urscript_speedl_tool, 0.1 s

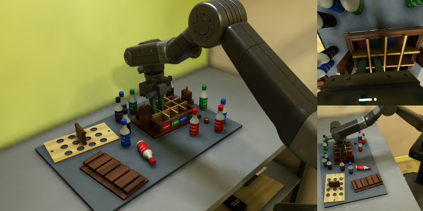R -12 553 960, 7 99 -10, 78 0 63, 22. Base. Camera 621, -1 48 88, 100 2 0

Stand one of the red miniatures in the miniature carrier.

speedl(in_tool([-0.018, -0.002, -0.077, 0.00, 0.00, 0.00]), a=5)
rq_move(184)
set_base([0.000, 0.000, 0.00])
